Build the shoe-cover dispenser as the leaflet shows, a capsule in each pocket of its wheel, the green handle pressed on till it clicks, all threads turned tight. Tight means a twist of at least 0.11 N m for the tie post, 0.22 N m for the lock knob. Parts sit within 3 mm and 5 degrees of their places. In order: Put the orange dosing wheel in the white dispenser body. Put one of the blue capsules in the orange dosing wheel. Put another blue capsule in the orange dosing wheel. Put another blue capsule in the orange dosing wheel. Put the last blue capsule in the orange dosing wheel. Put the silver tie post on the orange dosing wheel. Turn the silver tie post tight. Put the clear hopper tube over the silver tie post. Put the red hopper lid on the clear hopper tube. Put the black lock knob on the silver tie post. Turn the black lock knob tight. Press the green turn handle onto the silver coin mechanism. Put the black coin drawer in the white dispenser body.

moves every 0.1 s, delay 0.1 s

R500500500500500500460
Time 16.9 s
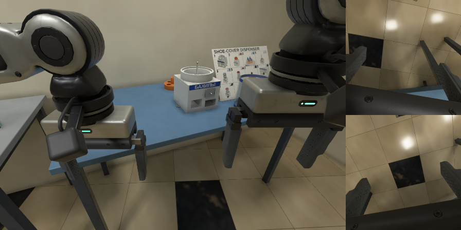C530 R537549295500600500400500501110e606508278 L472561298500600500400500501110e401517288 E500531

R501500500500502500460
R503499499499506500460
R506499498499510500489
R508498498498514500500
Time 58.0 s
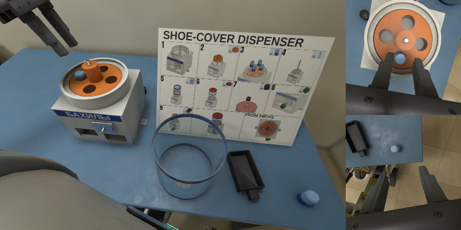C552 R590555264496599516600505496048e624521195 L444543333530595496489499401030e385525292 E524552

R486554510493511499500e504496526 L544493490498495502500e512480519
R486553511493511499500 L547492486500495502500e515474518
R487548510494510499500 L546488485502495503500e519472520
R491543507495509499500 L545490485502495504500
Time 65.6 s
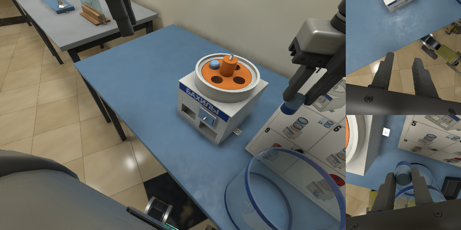C552 R560557303500600500595500470025e609503251 L482532322517598501505500400030e405502309 E524552

hold
hold
R497497508
R494493518501500499500
R491489530
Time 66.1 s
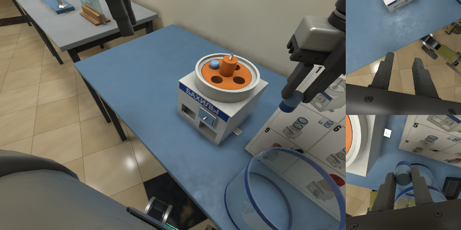C552 R559556307500600500595500470025e607502254 L482532322517598501505500400030e405502310 E524552

R491487540501500499500
R491487547502500499500
R492490550502500498500
R490494550
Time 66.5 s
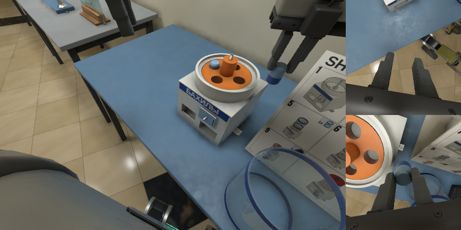C552 R555551323502600501595499470025e598501262 L482532322517598501505500400030e405502309 E524552

R487498548501501499500
R480502541
R475506531
R479510518500500501500
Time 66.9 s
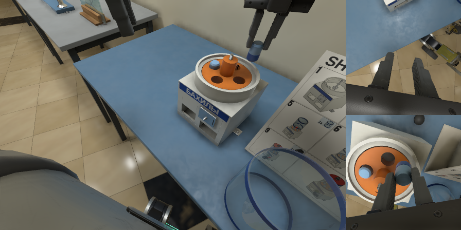C552 R547551343503600502595498469025e576504277 L482532322517598501505500400030e405502309 E524552

R488514509499500503500
R496515503
R499513501499500501500
R500508500
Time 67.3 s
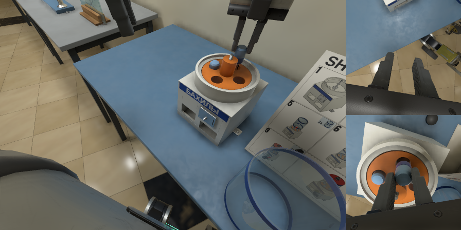C552 R544556345500600500595500470025e573507279 L482532322517598501505500400030e405502309 E524552

hold
hold
hold
R500503500
R500507500
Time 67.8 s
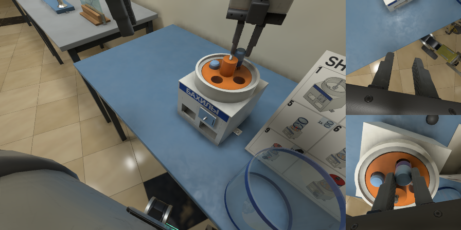C552 R544557345500600500595500469025e573508279 L482532322517598501505500400030e405502310 E524552

R500511499
R500512499
R500512500
R499512500
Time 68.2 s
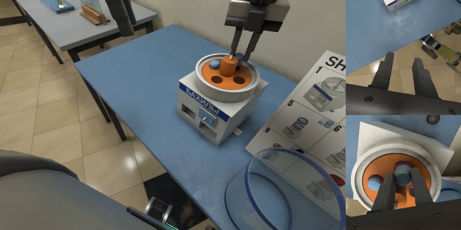C552 R544562345500600500595500469025e575511280 L482532322517598501505500400030e405502310 E524552

R499512500
R500510500
hold
R500502500
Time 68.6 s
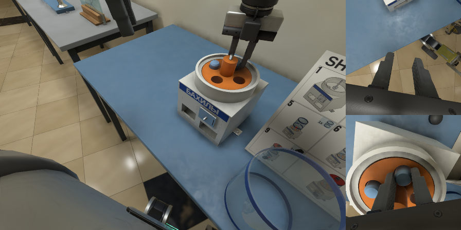C552 R544566345500600500595500469025e575512280 L482532322517598501505500400030e405502309 E524552

R500500500
hold
E498500
E482497
E452492
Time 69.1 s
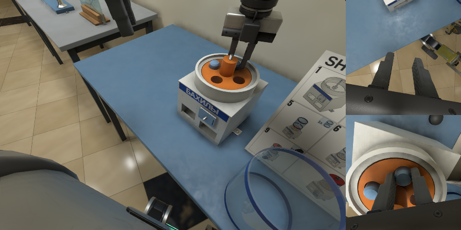C552 R543566345500600500595500470025e575513280 L481532322517598501506500400030e405502309 E524552

E418485
E389480
E376477
E380478
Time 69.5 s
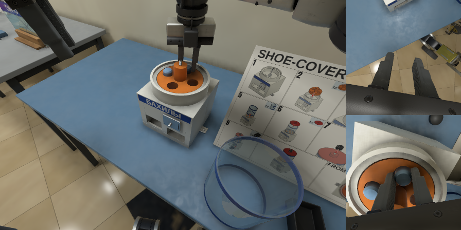C548 R494568352500600500599500511025e549514305 L447533306515598508545500411030e382504263 E500548

E402482
E437489
hold
hold
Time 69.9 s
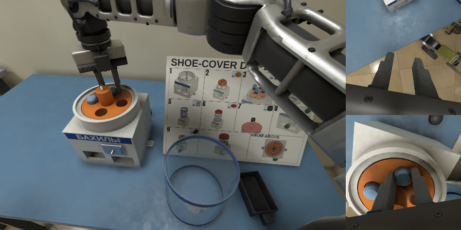C544 R455569343500600500591500542025e522515316 L425535284512598513571500430030e377505223 E481544

hold
hold
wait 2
R500500500500500501511
hold
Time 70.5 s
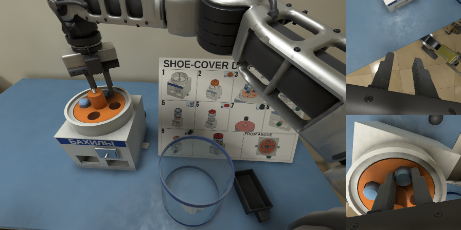C544 R453569341500600500590500544025e521515317 L424535282512598513573500432030e378505220 E480544

R500500500500500500500
hold
R500499500
R500492501
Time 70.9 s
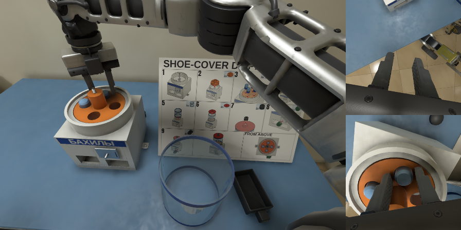C544 R453569341500600500590500544036e521515317 L424535282512598513573500432030e378505220 E480544

R501483502501500501500
R512480512506501503500
R525483526510502504512
R535488535509502505500
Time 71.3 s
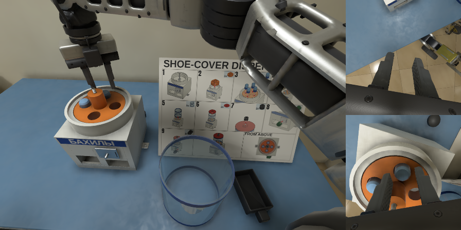C544 R456563345497600506590500543037e528511319 L424535282512598513573500432030e378505220 E480544

R538492538507501504500
R540494539506501503500
R541495538505500503500
R542497537504500503500e535499503
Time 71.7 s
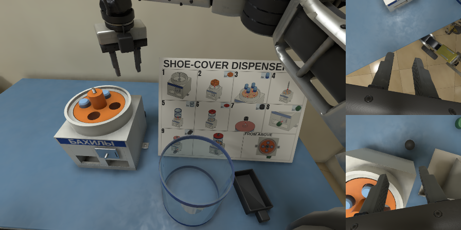C544 R472559361492598516591501542048e544510322 L424535282512598513573500432030e378505220 E480544

R543498535504500502500
R545498532505501502500
R547499528505501503500
R550501524505500503500
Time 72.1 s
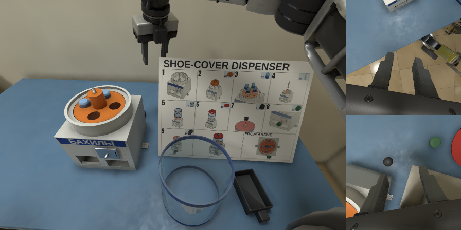C544 R491558375488597523591502542048e559510322 L424535282512598513573500432030e378505220 E480544

R552502519505500502500
R553503514505501502500
R554504510505501503500
R555505505504501503500
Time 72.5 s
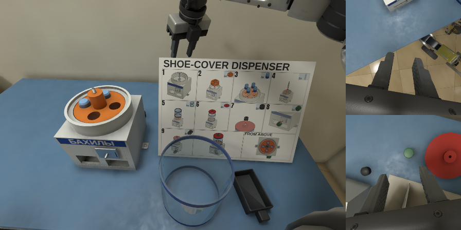C544 R513559383484594530591502541048e579514318 L424535282512598513573500432030e378505220 E480544

R555506502504501502500
R554506500505501502500
R554507499505501502500e541511474
R554508500505501503500e537511473
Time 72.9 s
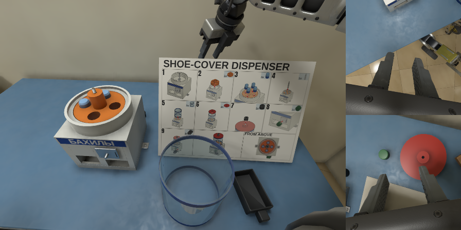C544 R537562383481591537592503540048e597519309 L424535282512598513573500432030e378505220 E480544

R554508502505501503500e533512472
R555509505505501502500
R554509507506501502500
R554509510506502503500
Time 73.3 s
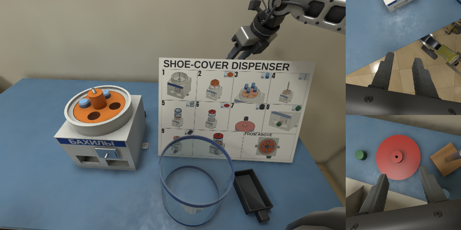C544 R560565385478587544592503539048e610524297 L424535282512598513573500432030e378505220 E480544

R553508513507502503500
R552509516508501503500
R552510518508502502500
R551514520508503502500
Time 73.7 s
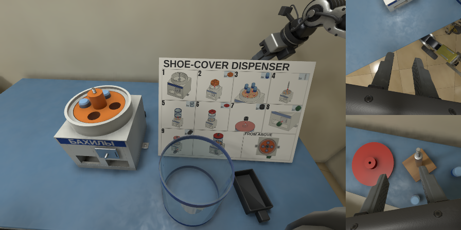C544 R579568389476582552592503538048e614528292 L424535282512598513573500432030e378505220 E480544

R548518520509503503500
R543526518510503503500
R537532516510504502500
R527535512509504501500
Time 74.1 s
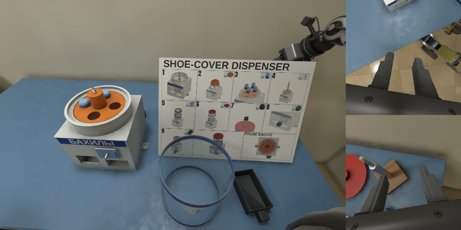C544 R600576397475573563594503535048e615531291 L424535282512598513573500432030e378505220 E480544

R516534508508504501500
R508528504506504501500
R503519501504503500500
R501510500
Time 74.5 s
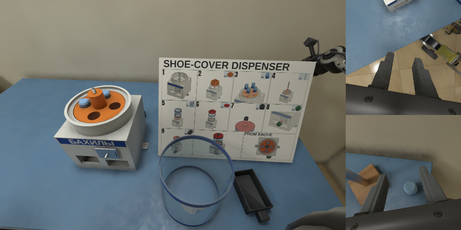C544 R609591401478565573596501528048e614535292 L424535282512598513573500432030e378505220 E480544

hold
hold
hold
hold
R499507500
